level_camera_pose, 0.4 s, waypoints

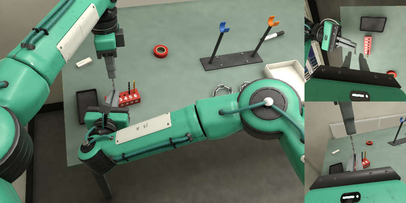R -77 573 395, 7 22 97, 99 -9 -5, 5. L -81 497 425, 9 97 -24, -13 25 96, 24. Camera 715, 5 83 55, 100 -6 0
R481643349507522597599491495005 L480624356509597476487525596024

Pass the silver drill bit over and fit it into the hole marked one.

R481643349507522597599491495000 L480631354
